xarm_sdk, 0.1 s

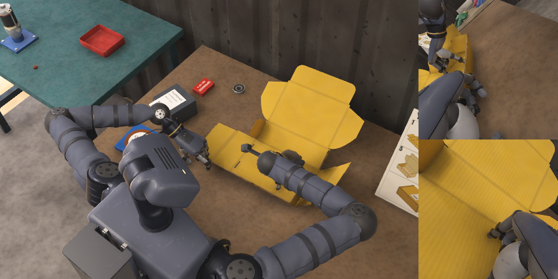R 536 -35 15, 5 0 -100, 100 0 5, 61, tips 5 -10 122, 14 86 128, 7 45 63, -10 43 56, -22 42 51. L 389 215 16, 2 -22 -97, -9 97 -23, 40, tips 16 -9 117, 15 -85 118, 6 -43 74, -10 -40 65, -21 -39 59. Base. Camera -282 -552 1370, 44 46 -77, 64 -77 -9
right.set_servo_cartesian([536.3, -35.4, 14.9, 177.2, -0.2, 89.7])
right.set_gripper_position(537)
right.move_thumb(5.0, -10.3, 122.4)
right.move_index(14.0, 85.7, 128.1)
right.move_middle(6.5, 45.0, 62.8)
right.move_ring(-9.7, 42.8, 56.1)
right.move_little(-21.7, 41.5, 51.1)
left.set_servo_cartesian([389.3, 215.3, 16.3, -166.9, 0.1, -174.5])
left.set_gripper_position(355)
left.move_thumb(15.6, -9.1, 116.8)
left.move_index(14.9, -85.1, 117.9)
left.move_middle(5.8, -43.3, 74.0)
left.move_ring(-9.7, -39.6, 65.3)
left.move_little(-21.3, -39.0, 59.3)
base.move(0.0, 0.0, 0.0)

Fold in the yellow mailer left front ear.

right.set_servo_cartesian([536.8, -36.1, -7.2, 178.1, -0.1, 89.7])
right.set_gripper_position(403)
right.move_thumb(14.5, 12.0, 127.3)
right.move_index(15.5, 78.5, 128.2)
right.move_middle(6.5, 44.6, 63.2)
right.move_ring(-9.9, 42.6, 55.9)
right.move_little(-20.9, 40.7, 51.7)
left.set_servo_cartesian([424.4, 214.5, 21.2, -166.1, -0.6, -174.6])
left.set_gripper_position(367)
left.move_thumb(15.2, -8.3, 117.4)
left.move_index(15.6, -84.8, 118.0)
left.move_middle(5.9, -43.4, 73.8)
left.move_ring(-9.9, -39.9, 65.8)
left.move_little(-21.1, -39.1, 59.4)
base.move(0.1, 0.0, 0.0)
